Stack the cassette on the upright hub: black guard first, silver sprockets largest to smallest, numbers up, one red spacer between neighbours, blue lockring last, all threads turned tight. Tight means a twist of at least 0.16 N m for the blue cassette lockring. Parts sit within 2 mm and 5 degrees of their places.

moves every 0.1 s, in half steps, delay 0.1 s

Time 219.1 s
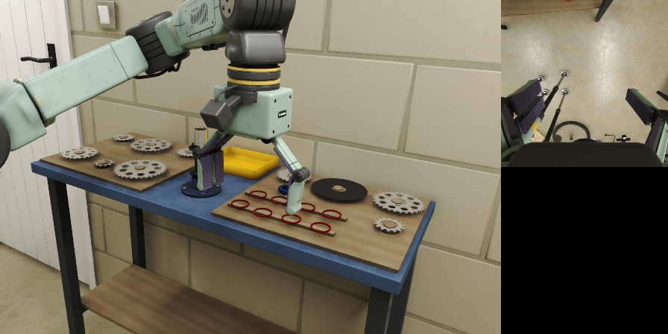C520 R501556379500600500582500442120e458513456

hold
B495501501
B484503505
B468506509
B455508513
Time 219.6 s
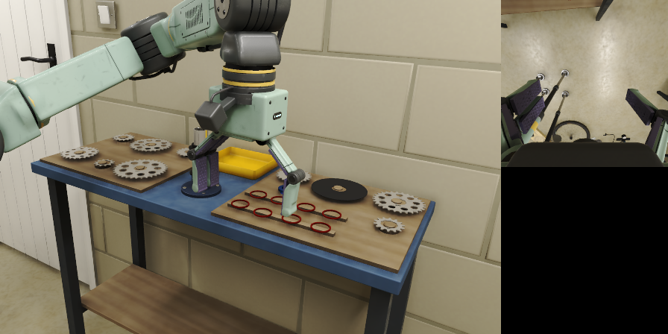C520 R498556377500600500582500443120e455513454

B446510515
B443510516
B447510515
B455508513
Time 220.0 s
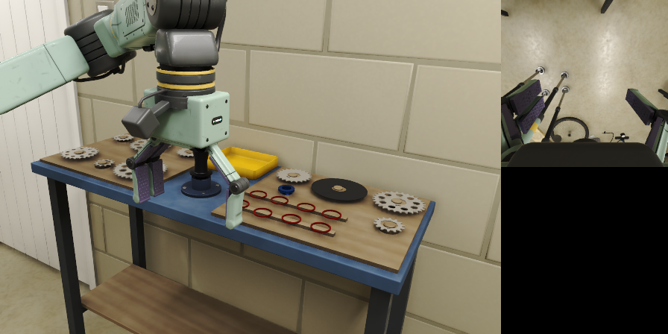C520 R480556366500600500585500447120e436513443

B469506509
B485503505
hold
hold
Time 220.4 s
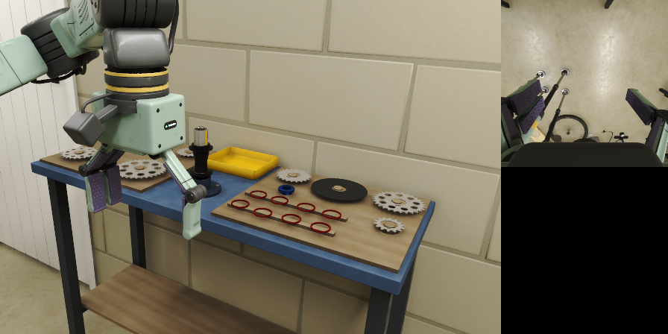C520 R471556361500600500586500449120e422513434

hold
hold
hold
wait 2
R500500498498498500500
